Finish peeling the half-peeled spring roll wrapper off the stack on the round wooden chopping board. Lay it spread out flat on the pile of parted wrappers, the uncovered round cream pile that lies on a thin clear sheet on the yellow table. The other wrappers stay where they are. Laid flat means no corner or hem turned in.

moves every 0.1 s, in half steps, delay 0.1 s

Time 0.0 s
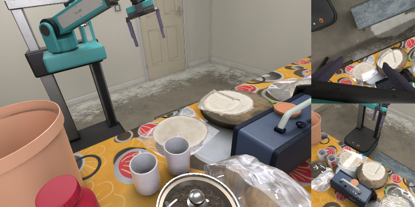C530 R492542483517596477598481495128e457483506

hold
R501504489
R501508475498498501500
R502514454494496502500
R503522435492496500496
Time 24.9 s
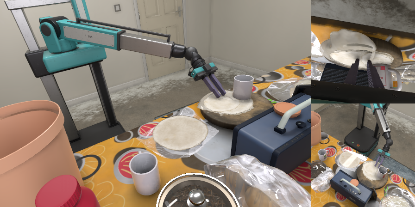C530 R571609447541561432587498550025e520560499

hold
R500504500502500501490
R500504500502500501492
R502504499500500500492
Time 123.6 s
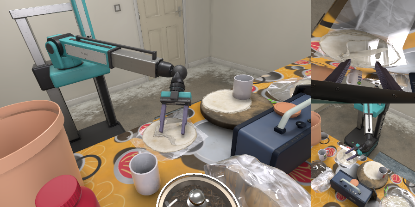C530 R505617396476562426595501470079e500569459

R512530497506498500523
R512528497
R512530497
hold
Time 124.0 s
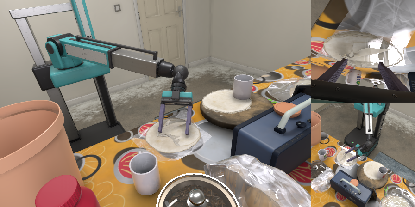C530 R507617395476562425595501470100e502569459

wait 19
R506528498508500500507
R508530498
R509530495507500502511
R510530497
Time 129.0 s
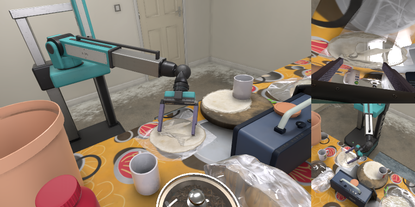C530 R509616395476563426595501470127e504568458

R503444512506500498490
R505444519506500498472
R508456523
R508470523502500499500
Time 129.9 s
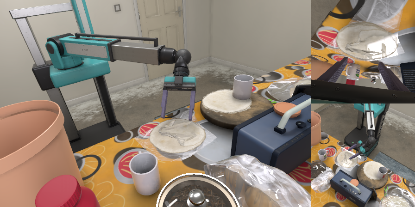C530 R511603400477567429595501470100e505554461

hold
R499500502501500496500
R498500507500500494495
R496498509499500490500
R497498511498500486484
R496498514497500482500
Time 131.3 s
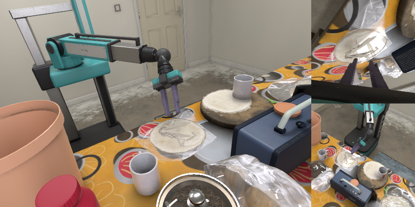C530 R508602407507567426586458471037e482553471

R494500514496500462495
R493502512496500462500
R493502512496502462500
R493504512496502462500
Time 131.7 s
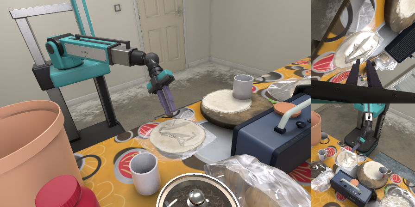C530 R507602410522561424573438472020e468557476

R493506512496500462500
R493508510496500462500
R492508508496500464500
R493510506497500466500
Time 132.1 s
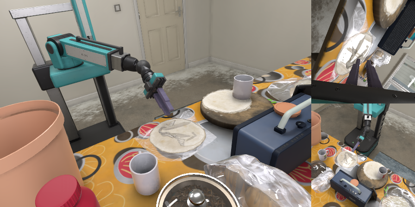C530 R505603413539548421550417474020e457564480

R493512506497500468500
R495514505496500470500
R497516503496500472500
R498518501497500476500
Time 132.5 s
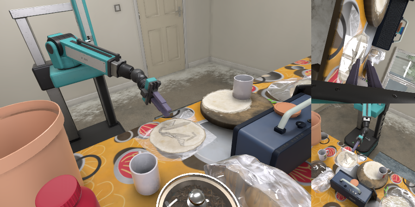C530 R504605414548537420532408476020e449573482

R500518500498500480500
R500516500500500485500
R499516498
R499516496
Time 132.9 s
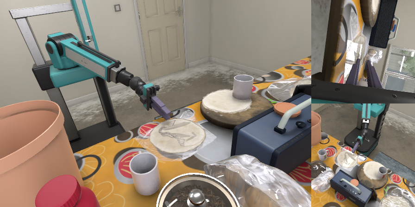C530 R504609414553527420517404478020e447581482

R501514496
R501512498
R499512498
R499510498
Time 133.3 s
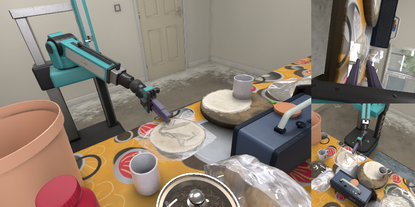C530 R504612414554526420515404478020e447584482

R499506498
hold
R500502500
hold
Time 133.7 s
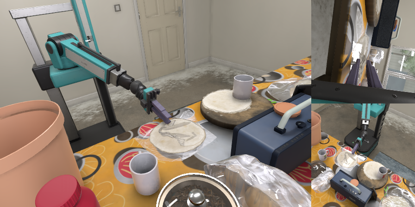C530 R504613414553527420515404478020e447585482

hold
hold
R507500494
R511500487
R512500484
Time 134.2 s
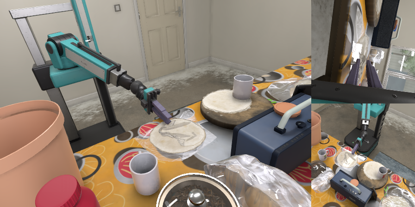C530 R505614413553527420515404478020e447585481

R512500484
R513500486
R511500487
R506500492499500498500
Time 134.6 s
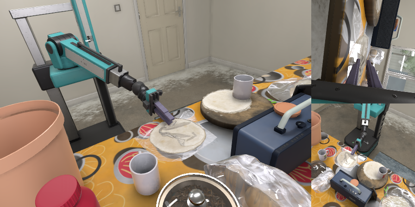C530 R507614410553527420515404478020e450585478

hold
hold
hold
R500498500
R500496500
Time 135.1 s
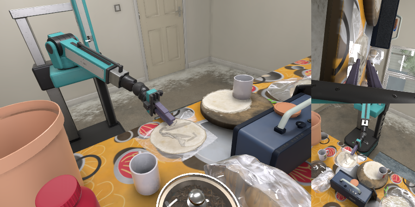C530 R508614409554526420514403478020e451586477

R500494500
R500494500
R501494498
R503494495
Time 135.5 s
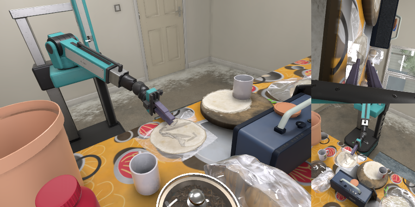C530 R508613409554526420514403478020e451585477

R504496493
hold
R503500497
hold
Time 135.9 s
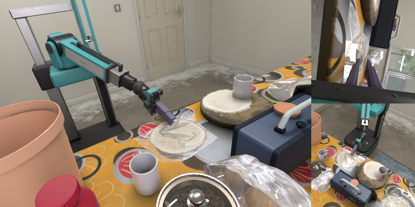C530 R508612408554526420514403478020e451584476

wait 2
R499500502
R497500505
R495498505
R494498508
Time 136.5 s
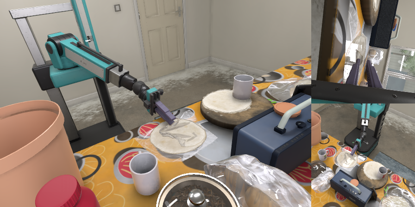C530 R508612408554526420514403478020e451584477

R494498510
R494500510502500501500
R494498508508500506500
R493498506513500511503
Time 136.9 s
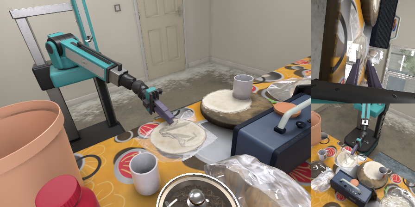C530 R507612410554527420514404478020e450584478

R495498505518500514500
R497496503518500514500
R499496504518500512500
R499498502520500513500
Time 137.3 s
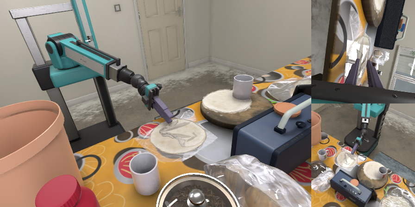C530 R506611411551540424522408467023e450575477

R499498502523500514500
R497498505523500516500
R497496505526500518503
R499494504528500519500
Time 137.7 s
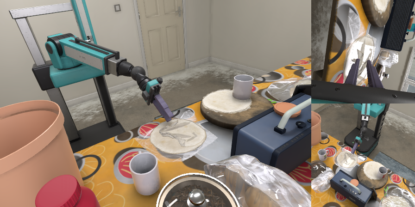C530 R506610412546556431531417453023e453566474

R501492502528500517500
R501494502523500514500
R501494502515500510500
R500494500510500507500
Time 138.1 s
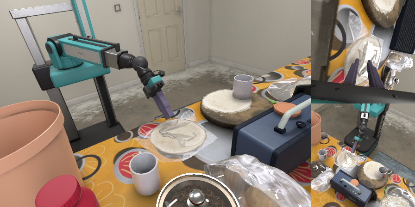C530 R506609413538573443540431439026e458555467

hold
R500498500502500501500
hold
hold
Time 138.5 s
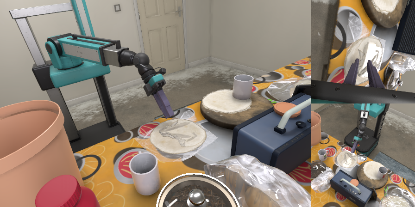C530 R506608413535577447542436436026e460552464

hold
R500512500493500496496
R502522499487500491494
R506526498485500490500
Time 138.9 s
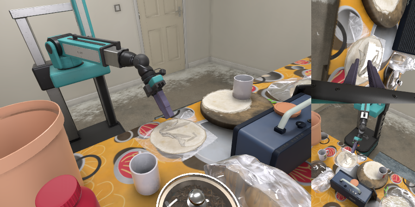C530 R506610413537575444541433438026e460553465

R507524494485500490500
R511518489490500493500
R514512484
R515508479
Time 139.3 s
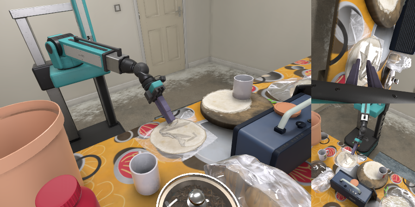C530 R507614411541567438537426444020e458562468

R514504482
R507500488
R503500495
hold
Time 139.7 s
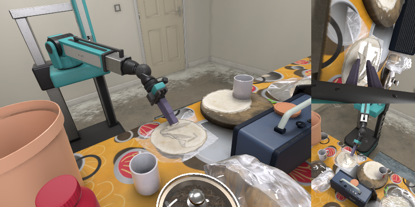C530 R510615408541567438537426444020e461563465

hold
R500500500500500500495
hold
R500502500
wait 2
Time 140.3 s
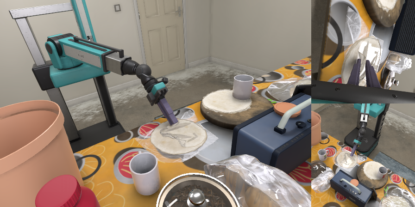C530 R510615408541567438537426444015e461563465

hold
R500500500500500500497
hold
R500502500500500500494
R498502501500500500494
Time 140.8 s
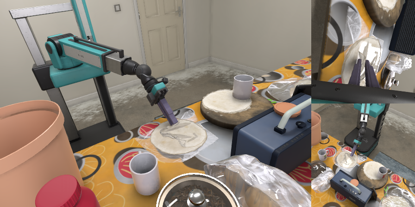C530 R510615408541567438537426444012e461563465

R498502501500500500495
R498502501
R500504500
hold
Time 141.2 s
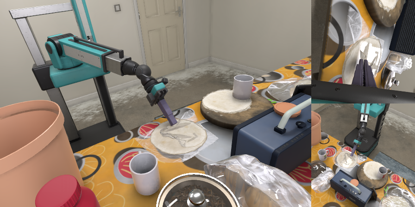C530 R509616408541567438537426444003e460564465

R501502502
hold
hold
hold
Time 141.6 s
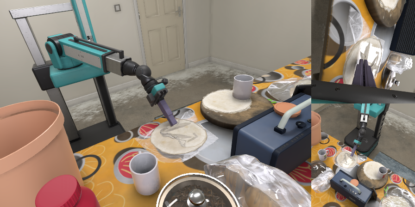C530 R509616409541567438537426444001e460564466

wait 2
R495492505
R491486513
R487484520498502499500
R488488522495504497500
R488490522495504497500
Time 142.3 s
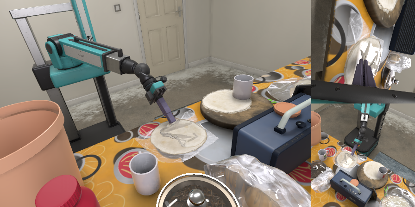C530 R508614411541567438536425444001e459563468

R489492520498504499500
R493496512
hold
R500500500
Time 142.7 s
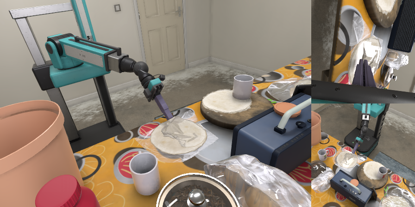C530 R506612415540565435534424445001e457562473

hold
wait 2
R497500505
R493500512
R492502515500502500500
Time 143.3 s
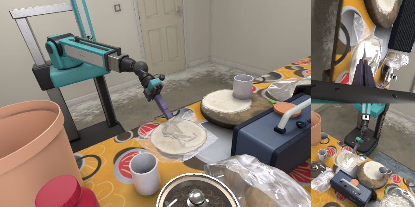C530 R505612415540565435534424445001e457562474

R492502515
R493502512500502500500
R493502512500502500500
hold
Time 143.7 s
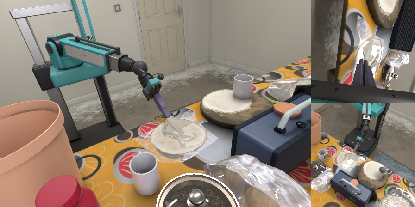C530 R504613418539565434533424444001e455563477

R499500502
hold
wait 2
R499506504
R500512506
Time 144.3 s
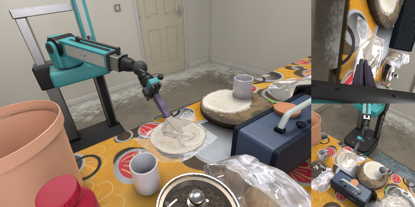C530 R503613419539565434533424444001e455563478

R500516506
R501516504500500500512
hold
hold
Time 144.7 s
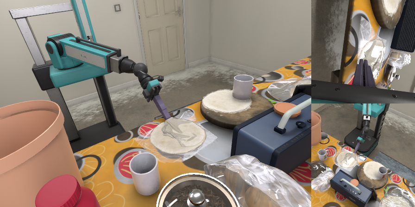C530 R503616420539564434533424444001e455565478

hold
hold
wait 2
R499500498
R501498496
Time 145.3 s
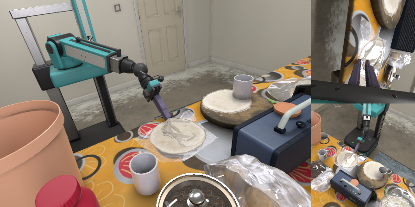C530 R503616420539564434533423445013e455565479

R503496495
R501496498
R499496502
R497498505
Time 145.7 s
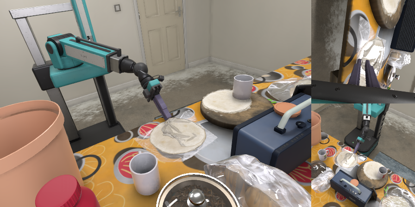C530 R503615420539565434533424444013e455565478

R494498510
R494498514
R492496517
R492492517
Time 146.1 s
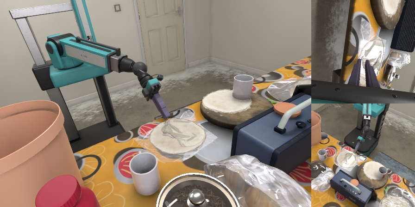C530 R502615422539565434533424444013e454564480

R492484515
R493476512
R496468507
R499466502
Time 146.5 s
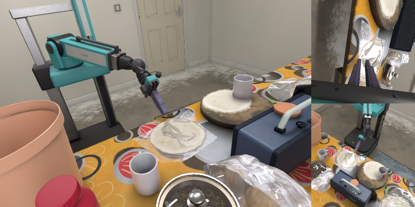C530 R501611425539565434533424444013e452562483

R500476500
hold
hold
hold
